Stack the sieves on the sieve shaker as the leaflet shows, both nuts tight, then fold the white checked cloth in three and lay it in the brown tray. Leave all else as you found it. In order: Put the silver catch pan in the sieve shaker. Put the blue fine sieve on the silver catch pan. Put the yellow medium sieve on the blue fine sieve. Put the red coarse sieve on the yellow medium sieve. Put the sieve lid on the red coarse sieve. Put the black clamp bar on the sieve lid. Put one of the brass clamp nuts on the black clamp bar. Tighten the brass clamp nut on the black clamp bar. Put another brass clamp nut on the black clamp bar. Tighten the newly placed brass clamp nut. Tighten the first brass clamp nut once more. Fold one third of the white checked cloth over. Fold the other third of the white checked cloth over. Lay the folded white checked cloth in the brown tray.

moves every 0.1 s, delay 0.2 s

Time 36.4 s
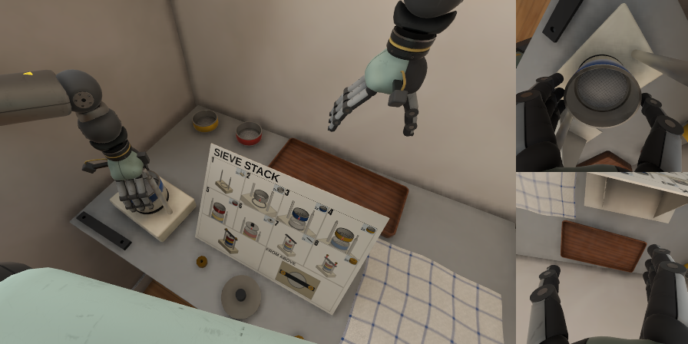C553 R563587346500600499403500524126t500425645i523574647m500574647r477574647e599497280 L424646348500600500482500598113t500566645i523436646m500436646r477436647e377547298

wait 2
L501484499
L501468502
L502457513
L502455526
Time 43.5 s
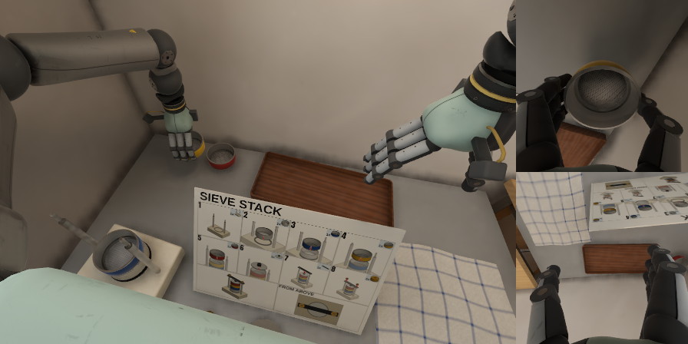C553 R569580309500600501403500524126t500425645i523574647m500574647r477574647e621495254 L449644388499600501495499600096t500558645i523449647m500444646r477449647e411546329

R503497482e506502489 L551470471499509500500e521475504
L550471472500508500500e525474504
R499499499 L550471472500508500500e528476504
R499499499500500500500 L548472472499508500500e531473502
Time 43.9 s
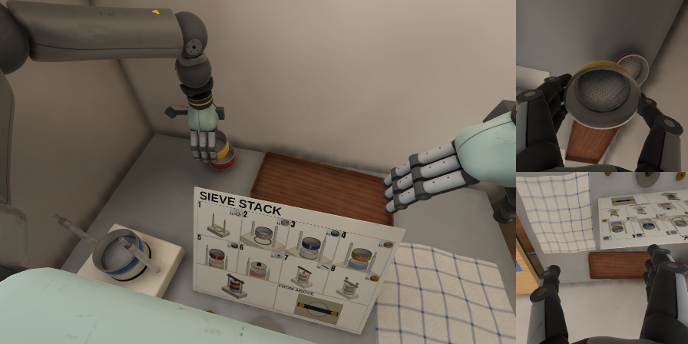C552 R572578295500600500403500524126t500425645i523574647m500574647r477574647e627496243 L473630374499600501510499600096t500558645i523449647m500444646r477449647e417536330

R499499499 L550470470499509499500e534472500
L549470470500508499500e534476499
L550470470500508499500e538474496
L550470471499509500500e541474494
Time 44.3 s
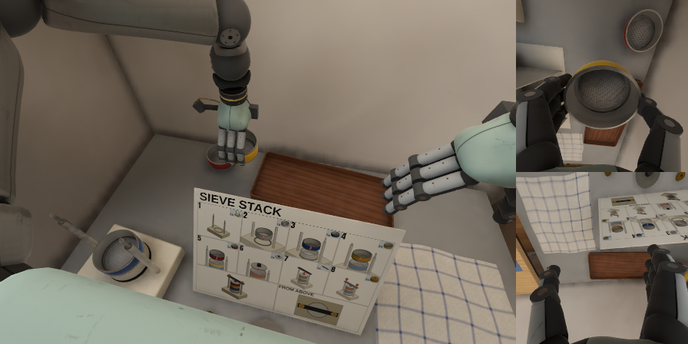C553 R572578294500600500403500524126t500425645i523574647m500574647r477574647e627496242 L492619363499600501521499598096t500558645i523449647m500444646r477449647e430524330

L549471472499509500500e541480494
L548472472500508500500e539483492
L548471472500508499500e542476485
L546472472500508499500e541477482
